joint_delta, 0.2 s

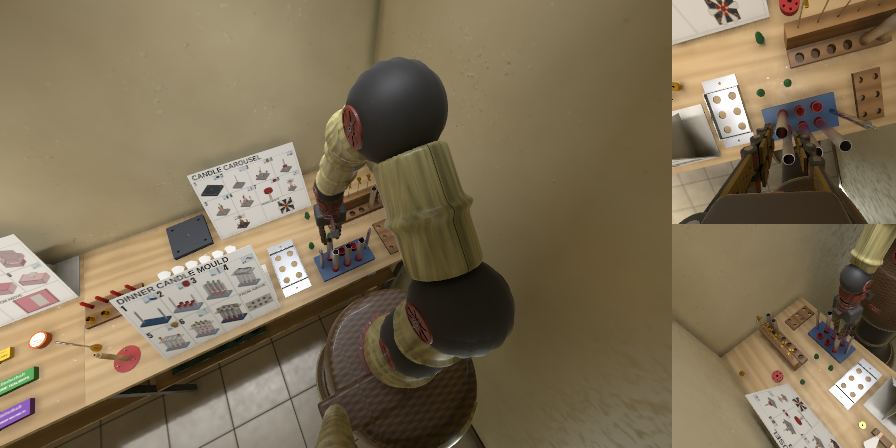R joints 1 3 44 110 0 22 10, 441 -8 1013, 1 0 -100, -20 -98 0, 33. Torso joints 378. Base. Camera 38 164 1853, 45 -22 -87, -43 -90 0

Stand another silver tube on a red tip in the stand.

R549515482472501532435500 B500500500
